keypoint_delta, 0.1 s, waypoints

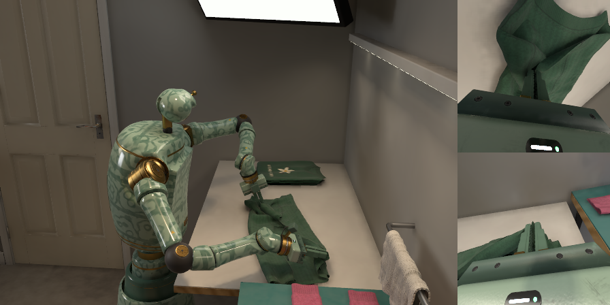R 309 809 1268, 97 26 3, 3 -1 -100, 7. L 133 843 1727, 34 94 1, 93 -34 16, 3. Base. Camera 1708, 0 33 94, 100 1 0

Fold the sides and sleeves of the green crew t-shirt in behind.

R500499500500502496500502505 L498499500514495502492504498 B500500500
